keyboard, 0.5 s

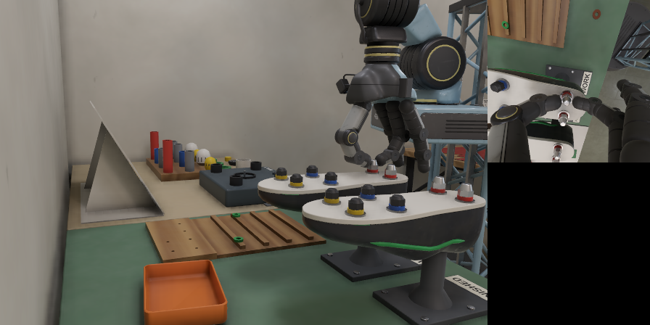R 237 134 740, 0 100 0, 89 0 46, 17, tips 0 -24 159, 30 95 176, 0 16 161, -30 95 176. Camera 316, 0 18 98, 100 -1 0

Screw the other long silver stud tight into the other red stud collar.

> a1 r22 s1 z3 thumb 0 1 -1 index 0 23 -15 middle 0 3 -1 ring 0 22 -15
